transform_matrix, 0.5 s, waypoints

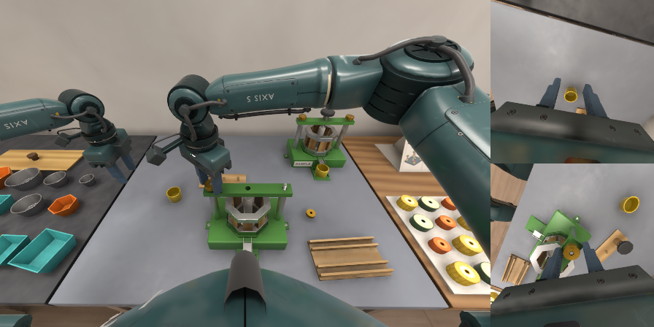R 389 83 202, 0 -1 -100, 65 76 -1, 39. L 477 353 151, 0 0 -100, 100 -1 0, 44. Base. Head 0 43. Camera 112 0 528, 73 0 -68, 0 -100 0
right matrix: -0.758 0.652 -0.004 0.389 0.652 0.758 -0.006 0.083 -0.001 -0.007 -1.000 0.202; gripper: 0.039
left matrix: 0.007 1.000 0.001 0.477 1.000 -0.007 -0.001 0.353 -0.001 0.001 -1.000 0.151; gripper: 0.044
base: 0.000 0.000 0.000
head: -0.001 0.750

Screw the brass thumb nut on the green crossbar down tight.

right matrix: -0.938 0.348 0.000 0.388 0.348 0.938 -0.007 0.083 -0.002 -0.006 -1.000 0.202; gripper: 0.000
left matrix: 0.008 1.000 0.002 0.477 1.000 -0.008 -0.001 0.353 -0.001 0.002 -1.000 0.151
